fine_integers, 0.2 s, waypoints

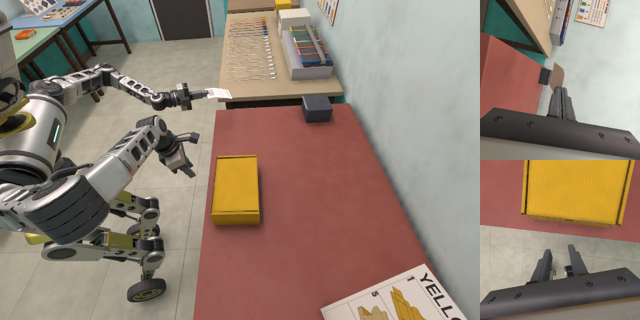R 441 -130 143, 26 0 -97, 0 -100 0, 32. L 589 263 153, 100 -2 -7, 7 0 100, 0. Base. Camera 486 -629 731, 16 62 -77, 94 -32 -7
44066,-12995,14296,-31121,29,-4114,3192,58943,26283,15268,12723,12399,11595,10,0,0,0

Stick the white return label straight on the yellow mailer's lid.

45593,-14132,14699,-31163,578,-3928,3492,58638,24275,15268,12808,12265,11470,30,-29,-1,0
